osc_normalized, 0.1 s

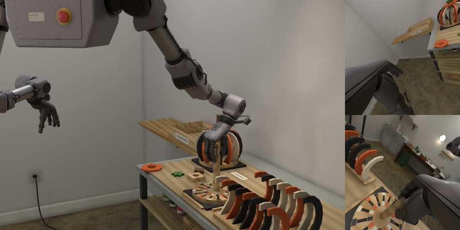R 414 -389 174, 0 0 -100, -79 61 1, 20, tips 15 28 124, 22 64 125, 5 62 125, -11 40 64, -27 38 57. L 372 325 259, 0 0 -100, -100 0 0, 96, tips 15 12 123, 26 -105 124, 5 -106 125, -16 -106 122, -40 -102 103. Base. Camera -1172 -693 697, 93 28 -21, 29 -96 0

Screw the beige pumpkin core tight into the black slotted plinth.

[0.000, 0.002, -0.001, 0.000, 0.001, -0.180, 0.91, 0.000, 0.000, 0.000, 0.000, 0.000, 0.000, 0.000, 0.000, 0.000, 0.000, 0.000, -0.008, 0.000, 0.000, -0.009, 0.000, 0.000, 0.000, 0.000, 0.000, 0.000, -1.00, 0.000, 0.000, 0.000, 0.000, 0.000, 0.000, 0.000, 0.000, 0.000, 0.000, 0.000, 0.000, 0.000, 0.000, 0.000, 0.000, 0.000, 0.000]
